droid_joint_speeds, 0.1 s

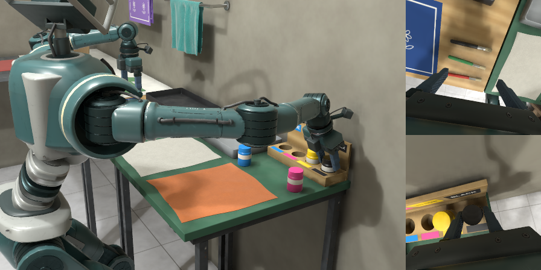R joints 89 37 -96 61 -97 60 -150, 678 -282 855, 42 4 -91, -2 -100 -5, 45. L joints 132 82 -119 116 101 -99 33, 357 388 960, 0 0 -100, 0 -100 0, 110. Torso joints 308. Base. Camera -236 -1079 1387, 49 79 -36, 85 -52 0

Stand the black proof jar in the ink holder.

[0.00, -0.01, 0.00, -0.01, 0.00, 0.00, -0.01, 0.50, 0.00, -0.01, 0.00, -0.01, 0.00, 0.00, 0.00, 0.00, 0.000, 0.000, 0.000, 0.00]
